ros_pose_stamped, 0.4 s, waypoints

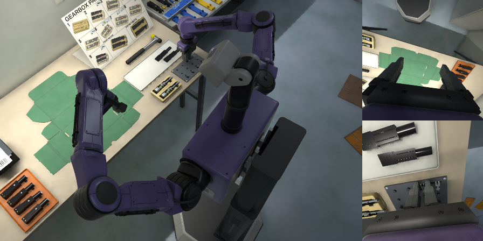R 497 -408 27, 0 0 -100, -11 -99 0, 16. L 427 189 310, 0 0 -100, 0 100 0, 94. Base. Camera -108 499 1260, 29 -41 -86, -82 -57 0
right_pose: {position: {x: 0.4966, y: -0.4083, z: 0.0272}, orientation: {x: -0.999, y: 0.054, z: 0.000, w: 0.001}}
right_gripper: {position: 0.0158}
left_pose: {position: {x: 0.4271, y: 0.1892, z: 0.3095}, orientation: {x: 0.000, y: 1.000, z: 0.000, w: 0.000}}
left_gripper: {position: 0.0940}
base: {forward: 0.0000, left: 0.0000, turn_left: 0.000}

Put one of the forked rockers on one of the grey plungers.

right_pose: {position: {x: 0.4965, y: -0.4085, z: 0.0268}, orientation: {x: -0.999, y: 0.051, z: -0.002, w: 0.001}}
right_gripper: {position: 0.0128}
left_pose: {position: {x: 0.4273, y: 0.1893, z: 0.3094}, orientation: {x: 0.000, y: 1.000, z: 0.000, w: 0.000}}
